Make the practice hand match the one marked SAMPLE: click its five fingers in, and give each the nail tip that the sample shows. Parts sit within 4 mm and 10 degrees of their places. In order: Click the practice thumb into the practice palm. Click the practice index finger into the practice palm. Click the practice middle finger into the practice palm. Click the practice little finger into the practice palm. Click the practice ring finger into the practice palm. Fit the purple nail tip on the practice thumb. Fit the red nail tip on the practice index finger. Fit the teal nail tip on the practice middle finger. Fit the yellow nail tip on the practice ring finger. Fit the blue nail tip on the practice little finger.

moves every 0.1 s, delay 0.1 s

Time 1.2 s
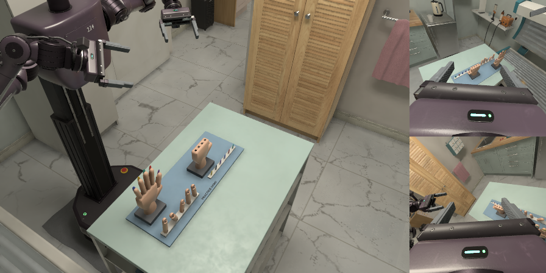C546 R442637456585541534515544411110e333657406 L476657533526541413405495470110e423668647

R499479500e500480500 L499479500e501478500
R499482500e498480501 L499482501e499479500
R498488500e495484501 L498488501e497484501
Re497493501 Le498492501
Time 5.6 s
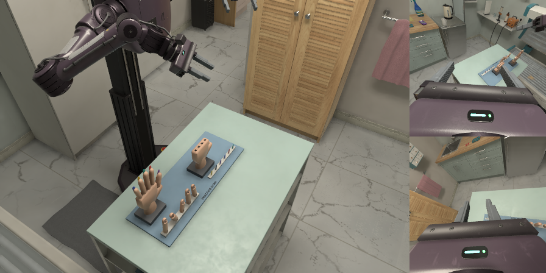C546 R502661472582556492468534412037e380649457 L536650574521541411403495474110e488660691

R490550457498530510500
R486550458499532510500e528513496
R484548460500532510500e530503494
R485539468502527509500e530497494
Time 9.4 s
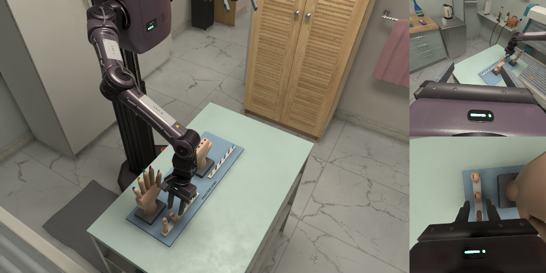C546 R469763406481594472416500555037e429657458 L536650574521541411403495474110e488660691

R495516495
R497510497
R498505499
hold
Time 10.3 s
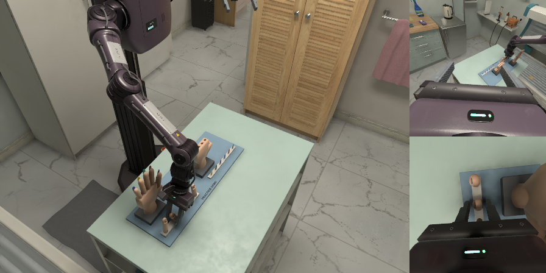C546 R468769404481594472417500555037e431661461 L536650574521541411403495474110e488660691

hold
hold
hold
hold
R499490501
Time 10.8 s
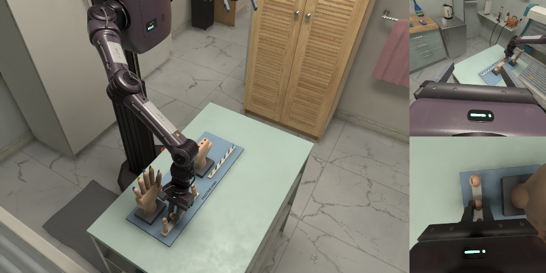C546 R468769404481594471416500555019e431661461 L536650574521541411403495474110e488660691

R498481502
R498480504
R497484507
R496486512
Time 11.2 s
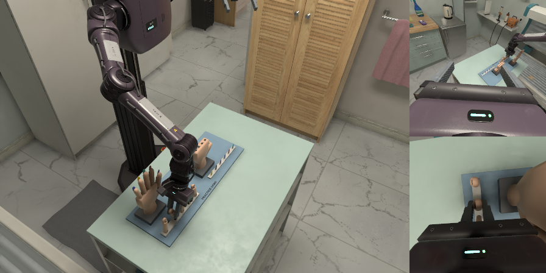C546 R467761405481594471416500555020e426656457 L536650574521541411403495475110e488660691

R496488516
R496490518
R496493517
R497496510e498495499
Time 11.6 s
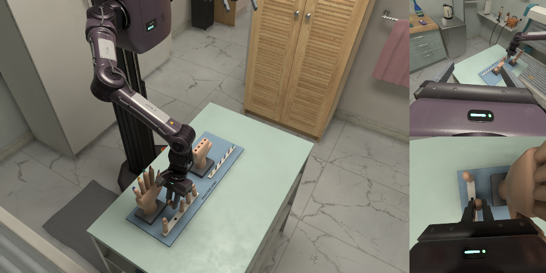C546 R466757412481594471416500555019e420653455 L536650574521541411403495475110e488660691

hold
hold
hold
R501492501500493500500
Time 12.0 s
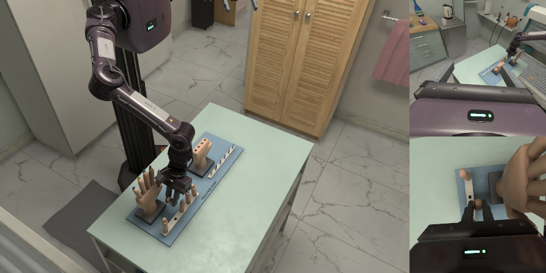C546 R466757413481594471417500555019e420652455 L536650574521541411403495474110e488660691

R504483501500484500500
R509471501499472500500
R513463503499461500500
R516460509499454500500
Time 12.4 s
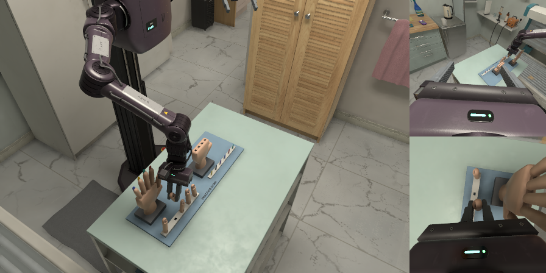C546 R470746413494594465401500517019e411644452 L536650574521541411403495475110e487660691

R518463517500452500500
R520468525500451500500e473484499
R521474532500451499500
R522481539500451499500
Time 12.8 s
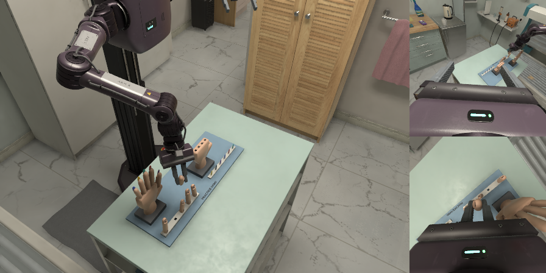C546 R479732424519593470416500446019e397637452 L536650574521541411403495475110e487660691

R521486543500451500500
R520489546500451500500
R519493548500451500500e503495500
R518496548500451500500e513494499
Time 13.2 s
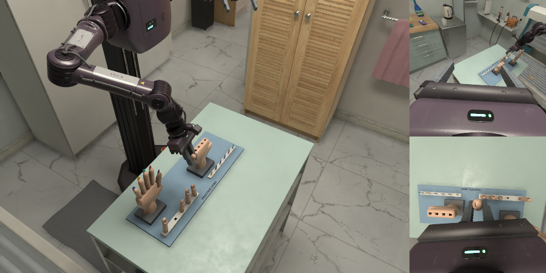C546 R487727441534593487466500406019e394637453 L536650574521541411403495475110e488660691

R517498548501451500500
R514501549501451501500
R513503549500452501500
R511505548500454500500
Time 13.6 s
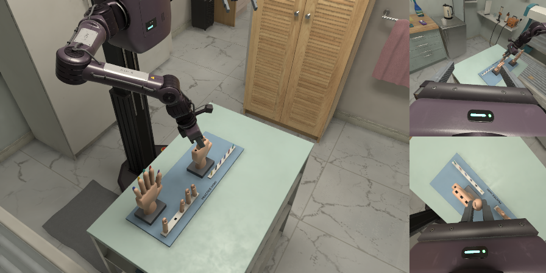C546 R495727462532594514539500408019e401635452 L536650574521541411403495474110e488660691

R509507544500459500500e538493503
R505506533499470500500
R503504521499481500500
R500502510500491500500
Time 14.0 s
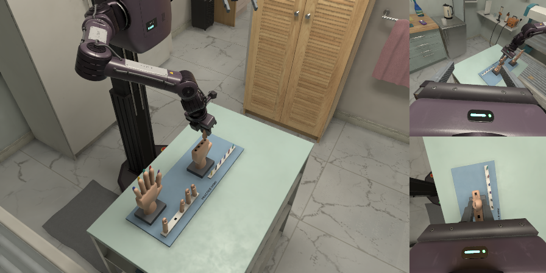C546 R499730479520594528582500443019e417632453 L536650574521541411403495474110e487660691

R498500503
hold
hold
R503501505
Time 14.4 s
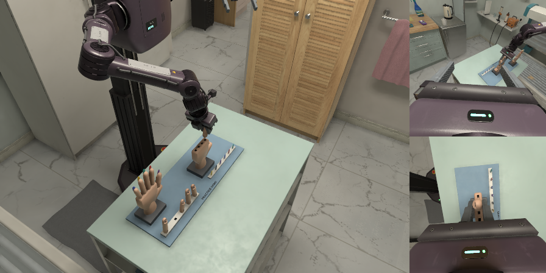C546 R499730480519594529584500445019e418632453 L536650574521541411403495475110e487660691

R506503511
R507509514
R506516512
R503524506500500500500
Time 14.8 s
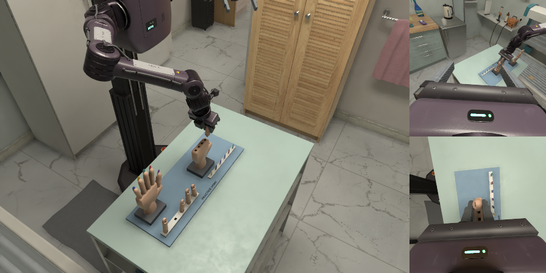C546 R502735485519594529584500445019e423634454 L536650574521541411403495474110e488660691

R500527501
R498521500
R498511500
R498505500
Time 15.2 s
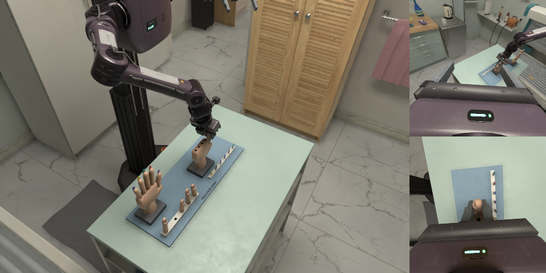C546 R502744485519594529584500445019e425639455 L536650574521541411403495474110e487660691

R499502500
R499502500
R499503501
hold
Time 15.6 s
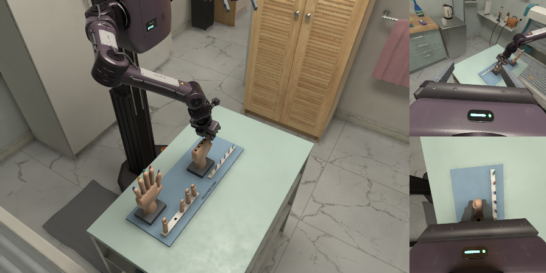C546 R502745486519594529584500445019e426640455 L536650574521541411403495474110e487660691

hold
hold
hold
R499502500
R499505500
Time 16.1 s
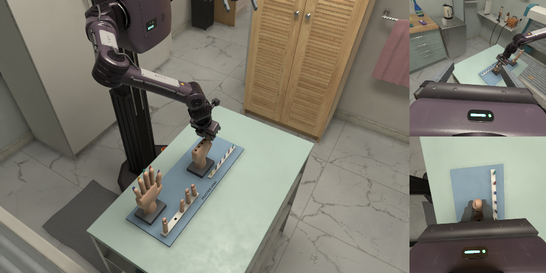C546 R502746486519594529584500445019e426640455 L536650574521541411403495475110e487660691

R499509501
R500510501
R499511501
hold
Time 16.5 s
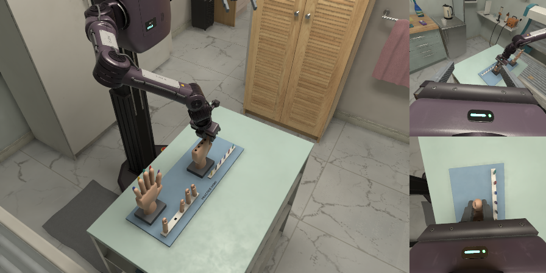C546 R502747486519594528584499445019e427641456 L535650574521541411403495475110e488660691

R499507500
R498503500
R498502500
hold
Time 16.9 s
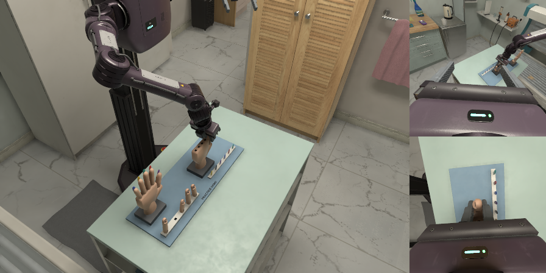C546 R502747486519594529584500445019e426641455 L536650574521541411403495474110e488660691

hold
R499500500
R499499500
R499498500
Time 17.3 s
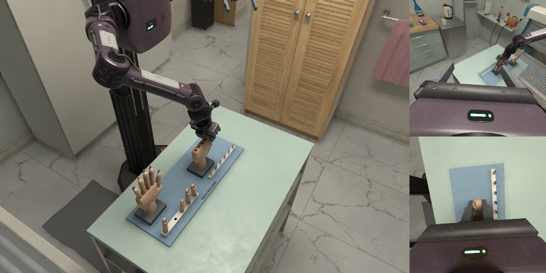C546 R502747486519594529584500445019e426641455 L536650574521541411403495474110e488660691

hold
hold
R499498500500500501510
hold
hold
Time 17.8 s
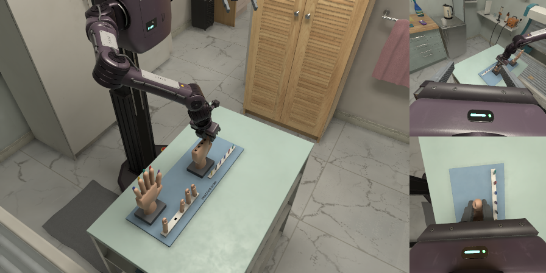C546 R502747486519594529584500445019e426641455 L536650574521541411403495474110e487660691

hold
hold
hold
hold
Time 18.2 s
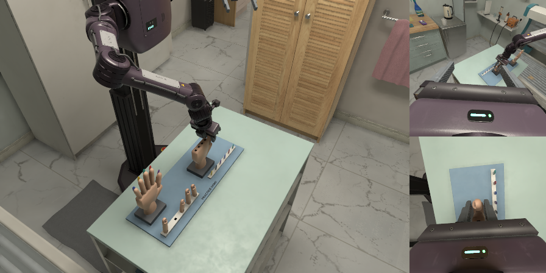C546 R502747486519594529584500445029e426640455 L536650574521541411403495474110e487660691

hold
hold
R498500500
hold
R498500500
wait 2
R498494498
R496487496
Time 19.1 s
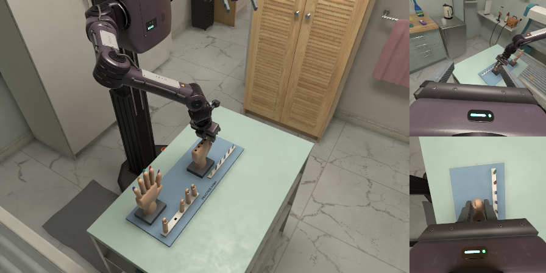C546 R502746485518594529584501445029e426640455 L536650574521541411403495474110e487660691

R495478493500504499500
R494473490500510500508
R494475485500523500500
R496480482499535501500e476496495
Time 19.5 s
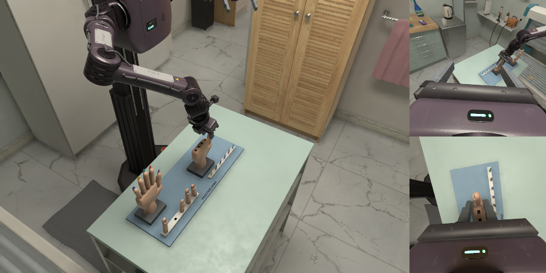C546 R501737482522594526576500436029e420637454 L536650574521541411403495475110e487660691

R495488478499543502500e481498497
R495495475499548502500e486500498
R493502472499550503500
R492506470499550503500
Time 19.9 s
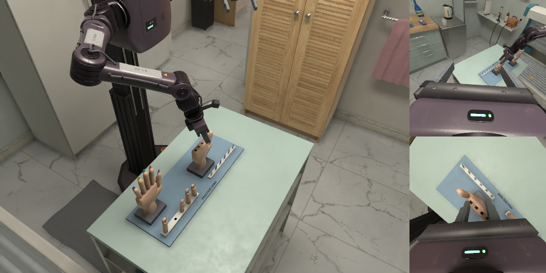C546 R498734469530595503510500400037e410637452 L536650574521541411403495475110e487659691

R491509469500549503500
R490511469501549503500
R490513469501550503500
R490514470501550502500e518507502
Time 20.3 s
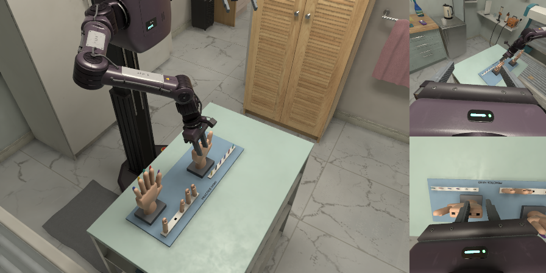C546 R494738456520597484439500421037e414641453 L536650574521541411403495474110e487659691

R489515471502550501500e518507503
R489515471502550501500
R489516473502550501500
R490517475502549501500
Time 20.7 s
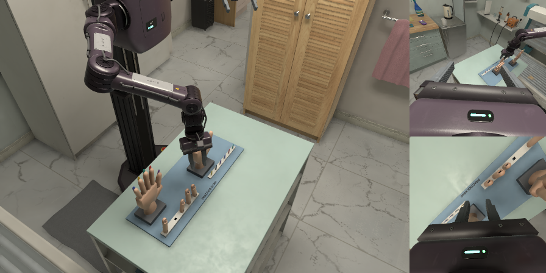C546 R490745444506597478403500476037e419643454 L536650574521541411403495474110e487660691

R491517477503547500500
R492516480503544499500
R494512486502533499500
R496507492501521499500
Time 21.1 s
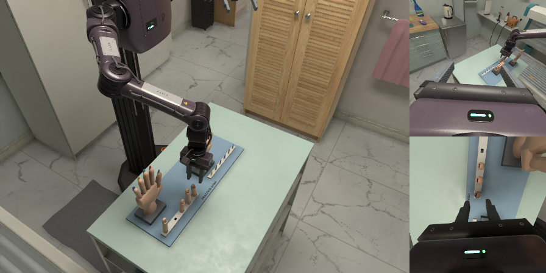C546 R487752434492598484410500543037e426651456 L536650574521541411403495474110e487660691

R498502496500510500500
R498500499500503500500
hold
hold
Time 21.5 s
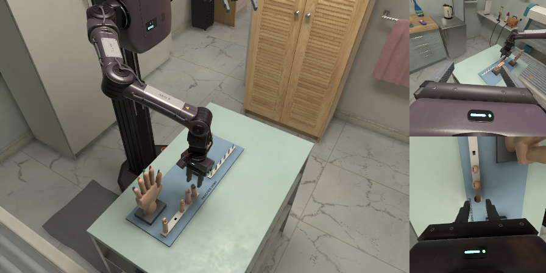C546 R487754433490599486417500555037e429653457 L536650574521541411403495474110e487660691

hold
hold
hold
R500499501
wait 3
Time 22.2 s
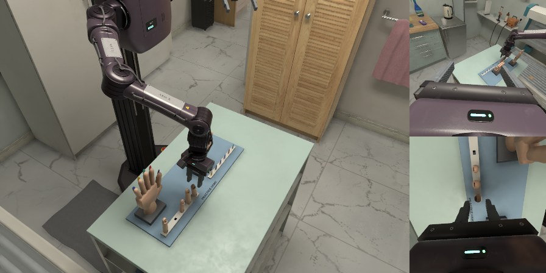C546 R487754433490599486416500555037e429653457 L536650574521541411403495474110e487660691

R498506499
R497513498
R496519498
R497521497
